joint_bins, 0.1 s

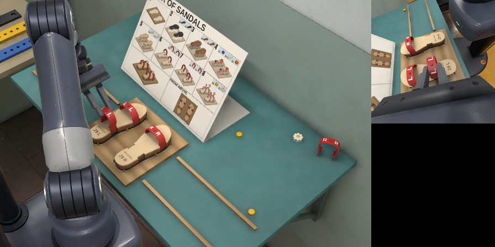R joints -60 51 79 -21 91 157, 313 279 92, 0 -71 -71, -100 0 1, 21. Torso joints 481. Base. Camera -180 -645 1176, 44 50 -75, 76 -65 0

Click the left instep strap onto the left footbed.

128 129 128 128 127 128 30 128 128 128 128
